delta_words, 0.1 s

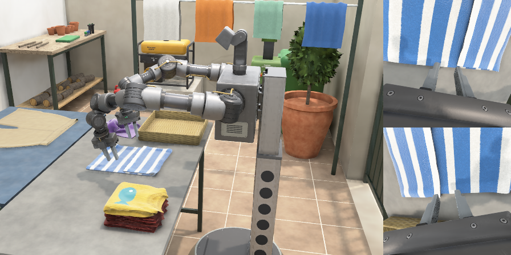R -296 845 2000, 26 94 -23, -95 29 11, 31. L -361 849 1741, 28 95 12, 94 -25 -21, 31. Base. Camera 923, 1 37 93, 100 -1 0

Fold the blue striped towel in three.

R left 31 up 8 near 1 tipaway 1 cw 1 tipleft 7 open 4 L left 31 up 7 away 5 tipaway 1 ccw 1 tipleft 6 open 4 B500500500
